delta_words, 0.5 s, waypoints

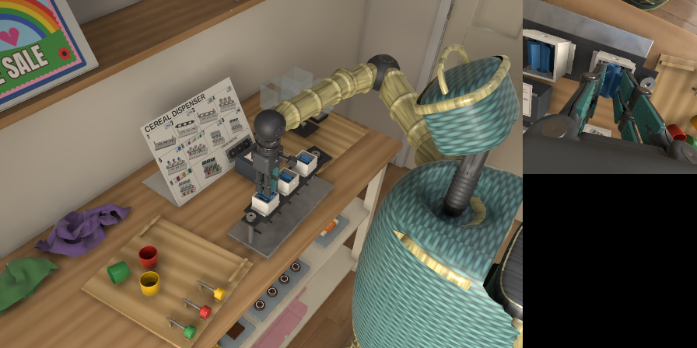R 48 1028 1072, 0 100 1, -59 1 -81, 22. Base. Camera 1229, 2 67 74, 100 -3 0

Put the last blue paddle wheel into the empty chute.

R down 20 close 22 B500500500
